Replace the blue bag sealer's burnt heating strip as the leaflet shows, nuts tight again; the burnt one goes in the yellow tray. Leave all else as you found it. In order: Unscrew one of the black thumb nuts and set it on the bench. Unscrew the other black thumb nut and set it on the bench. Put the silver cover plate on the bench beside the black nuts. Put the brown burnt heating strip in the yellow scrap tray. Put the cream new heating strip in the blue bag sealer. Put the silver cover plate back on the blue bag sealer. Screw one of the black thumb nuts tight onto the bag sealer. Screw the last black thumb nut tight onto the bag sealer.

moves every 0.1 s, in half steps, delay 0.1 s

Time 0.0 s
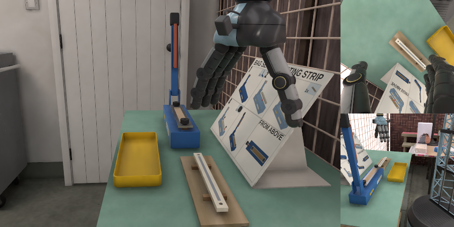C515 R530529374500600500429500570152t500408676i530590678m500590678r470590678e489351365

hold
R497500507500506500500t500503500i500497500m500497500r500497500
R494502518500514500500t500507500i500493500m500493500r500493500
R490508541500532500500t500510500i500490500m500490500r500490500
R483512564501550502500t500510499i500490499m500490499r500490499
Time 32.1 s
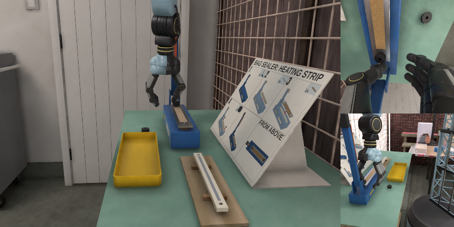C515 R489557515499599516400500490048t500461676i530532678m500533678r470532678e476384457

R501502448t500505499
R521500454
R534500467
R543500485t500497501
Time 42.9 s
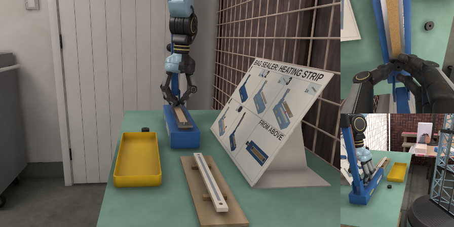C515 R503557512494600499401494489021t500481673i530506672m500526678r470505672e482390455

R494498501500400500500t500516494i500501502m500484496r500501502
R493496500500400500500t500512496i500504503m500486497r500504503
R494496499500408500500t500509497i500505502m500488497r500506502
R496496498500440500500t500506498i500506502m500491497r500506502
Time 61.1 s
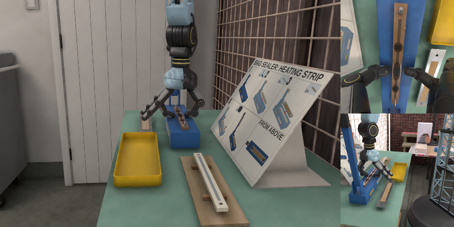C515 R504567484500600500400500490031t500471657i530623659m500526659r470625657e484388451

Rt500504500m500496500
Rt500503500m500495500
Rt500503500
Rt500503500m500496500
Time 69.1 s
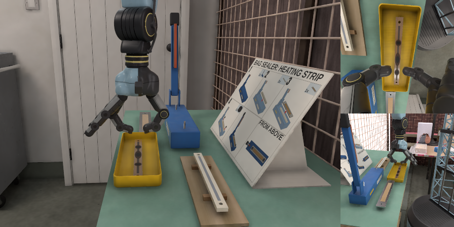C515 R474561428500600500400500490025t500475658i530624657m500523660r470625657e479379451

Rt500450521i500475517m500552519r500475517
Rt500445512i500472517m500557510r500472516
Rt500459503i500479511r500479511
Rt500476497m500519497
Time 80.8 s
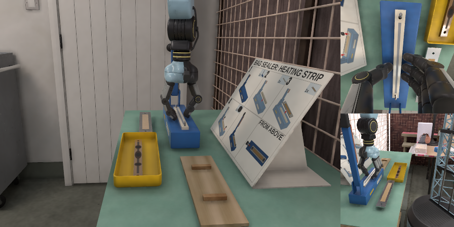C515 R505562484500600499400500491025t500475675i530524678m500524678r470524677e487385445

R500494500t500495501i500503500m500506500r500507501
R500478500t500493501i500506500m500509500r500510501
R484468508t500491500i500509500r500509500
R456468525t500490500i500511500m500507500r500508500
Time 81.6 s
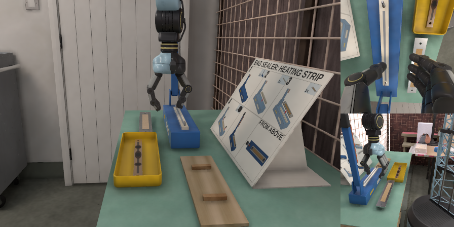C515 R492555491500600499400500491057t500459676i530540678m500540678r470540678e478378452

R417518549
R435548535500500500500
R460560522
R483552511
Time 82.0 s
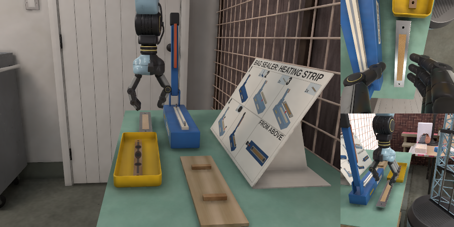C515 R475560501500600499400500492059t500458676i530540678m500541678r470540678e466380466

R497532502
R501514497
hold
hold
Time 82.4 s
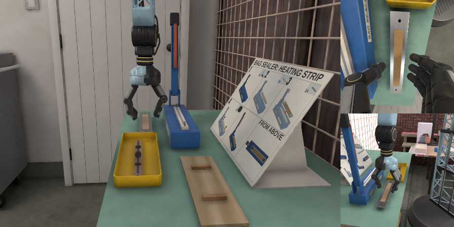C515 R473568502500600499400500492059t500458676i530540678m500541678r470540678e464387470

hold
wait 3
R500508500
R501516502
R501524502502498499500
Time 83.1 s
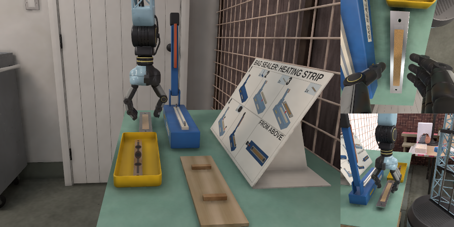C515 R473568502500600500400500491059t500458676i530540678m500541678r470540678e465387470

R501526502
R500524500
R500520500
hold
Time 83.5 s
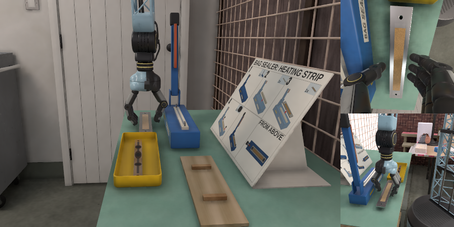C515 R473573502500600500400500491059t500458676i530540678m500541678r470540678e465392472

hold
hold
Rt500502500i500498500m500499500r500498500
Rt500505500i500495500m500495500r500495500
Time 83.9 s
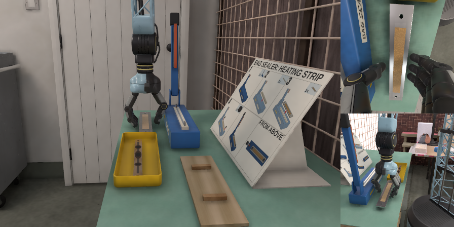C515 R473575502500600500400500491059t500458676i530540678m500541678r470540678e465393472

Rt500509500i500492500m500492500r500491500
Rt500505500i500495500m500490500r500495500
Rt500505500i500495500m500496500r500495500
Rt500505500i500495500m500496500r500501500
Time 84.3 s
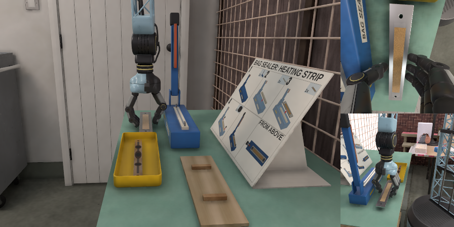C515 R473575502500600500400500491045t500464676i530534678m500533678r470534678e465393472

R500500500t500508498i500497499r500496499
Rt500519494i500491498m500491498r500490498
Rt500530488i500485495m500485495r500483495
Rr500485496
Rt500528490i500483496m500484496r500484496
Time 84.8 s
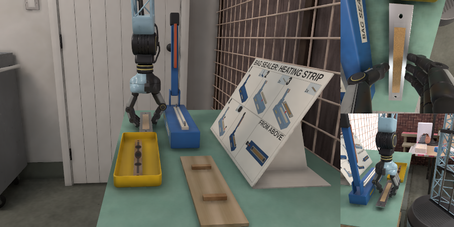C515 R473575502500600500400500491040t500468675i530532678m500532678r470531678e465393472

Rt500526491i500484496
hold
R499496498t500525491i500485496m500485496r500485496
R499486498
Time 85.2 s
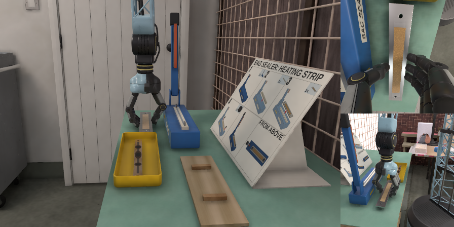C515 R473575502500600500400500491040t500468675i530531678m500531678r470531678e464393472

R500468500t500524492i500486496m500486496r500486496
R500440500
R504418495r500486497
R517416478
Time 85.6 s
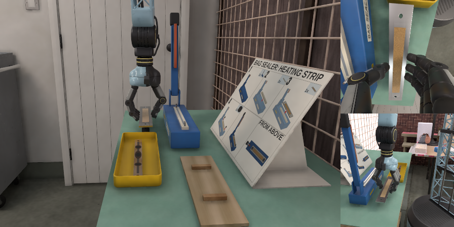C515 R473564502501600500400501491040t500468675i530531678m500531678r470531678e464383469

R534430456
R550460436499500503500t500523493
R564484428
R575500430
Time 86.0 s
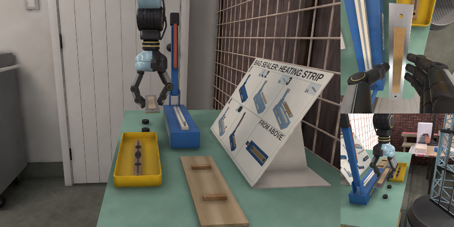C515 R480554492500600500400500490040t500468675i530531678m500531678r470531678e468374460

R581504441t500522493i500487497m500488497r500488497e557508444
R585506452i500488497e555514445
R582506461t500521493e554518446
R565506472e541516456
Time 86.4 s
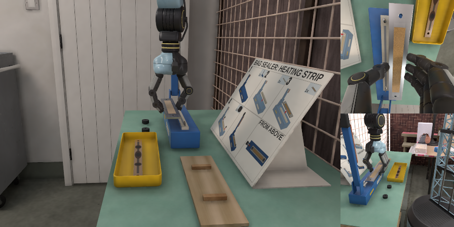C515 R498555481500600500400500490040t500468675i530531678m500531677r470531678e481375447

R541504482e524510474
R519500493e508504490
Re502500496
hold
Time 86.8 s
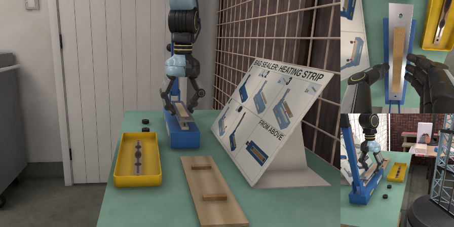C515 R505556477500600500400500490040t500468675i530531678m500531677r470531678e487378440

hold
hold
hold
hold
R497500511
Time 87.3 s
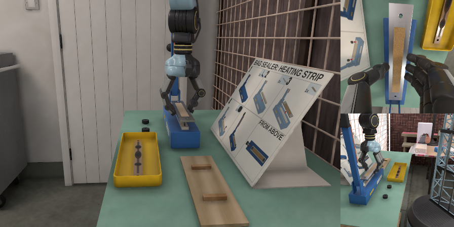C515 R505556477500600500400500491040t500468675i530531678m500531677r470531678e487378440

R496502524
R494504532
R496506528502500499500
R498510515
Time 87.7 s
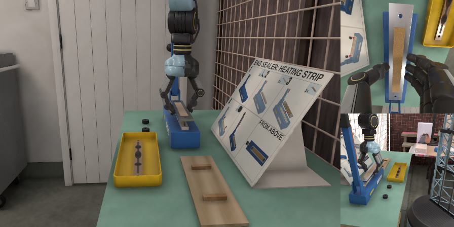C515 R505556482500600500400500491040t500468675i530531678m500531677r470531678e486379442

R499512506
R498512501
R500508500
R500504500
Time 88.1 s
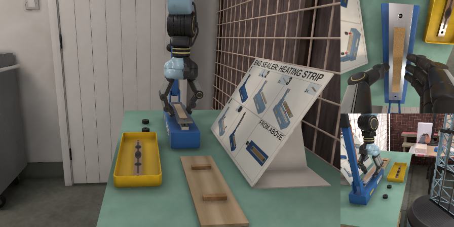C515 R504559484500600501400500491040t500468675i530531678m500531677r470531678e486382444

hold
hold
hold
R500504500
R500508500
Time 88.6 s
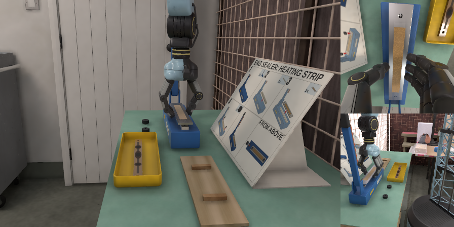C515 R504560484500600501400500491040t500468675i530531678m500531677r470531678e486382444

R500510500
R500510500
hold
hold
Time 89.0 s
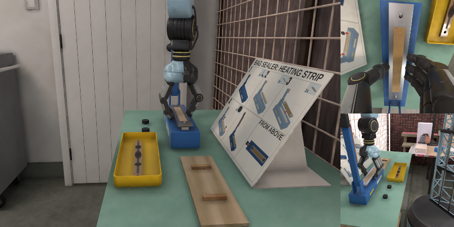C515 R504562484500600501400500491040t500468675i530531678m500531677r470531678e487384445

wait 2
Rt500511498i500494499m500494499r500494499
Rt500499500i500499500m500499500r500499500
Ri500501500m500501500r500501500
R500502500
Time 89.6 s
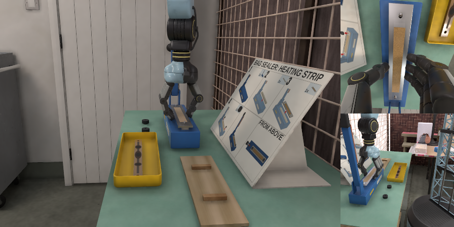C515 R504562484500600501400500491042t500466676i530532678m500531678r470531678e487384445

Rt500500499i500501500m500501500r500501500
Ri500502500m500501500r500502500
Rt500496500i500506500m500505500r500506500
Rt500494500i500508500m500508500r500508500
Ri500508500m500508500r500508500
Ri500506500m500507500r500507500
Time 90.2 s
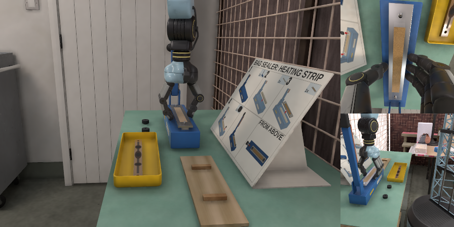C515 R504562484500600501400500491050t500462675i530536678m500536678r470536678e487384445

R499494498
R499482498t500500501i500503501
R489470509500500500500t500503501i500497501m500497501r500497501
R471466525498500501500t500504500i500492500m500492500r500492500
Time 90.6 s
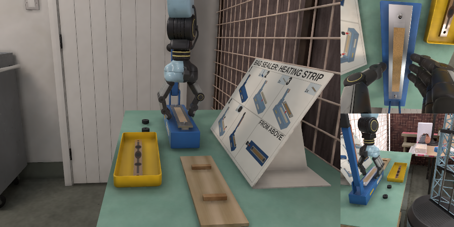C515 R504560484500600501400500491060t500459675i530542678m500542678r470542678e487383444

R450474545499500503500t500505500i500489500m500489500r500489500
R434488557498500504500t500505500i500495500m500495500r500495500
R426500562499500506500t500505500i500495500m500495500r500495500
R425504565i500498500m500498500r500498500
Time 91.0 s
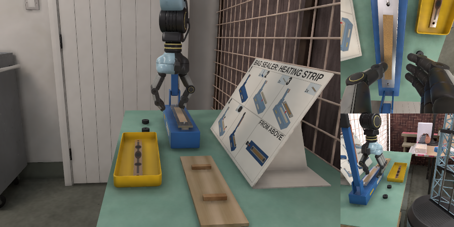C515 R495555491499600500400499491046t500464676i530533678m500534678r470533678e481379449

R426506562499500503500t500513496i500492498m500493498r500492498
R424510563499500506500t500501500i500499500m500498500r500499500
R433528555
R451552542i500502501r500502501
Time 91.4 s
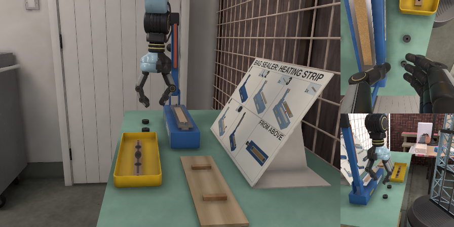C515 R479557505496600500401496491034t500472674i530528677m500529677r470528677e474381459

R471560525
R488548512501500502500
R497528502
hold
